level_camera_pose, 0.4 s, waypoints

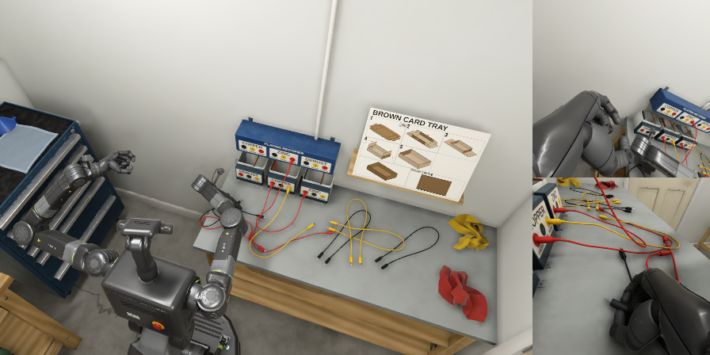R -155 1606 1019, 38 86 33, 66 0 -76, 4, tips 18 33 106, 18 61 107, 6 43 74, -10 41 66, -22 39 60. L -536 1232 969, 91 42 0, 1 0 -100, 10, tips 18 -29 106, 18 -65 108, 6 -43 74, -10 -40 66, -21 -39 60. Base. Camera 1602, -1 81 59, 100 1 0
R461902505538586533566500424004t500500500i500500500m500500500r500500500l500500500 L366808492591542500501500400010t500500500i500500500m500500500r500500500l500500500 B500500500

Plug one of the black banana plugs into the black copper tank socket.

R461902505538586533566500425003t500501499i501496499r500500499l501500499 L366808492591542501501500400010m500500501
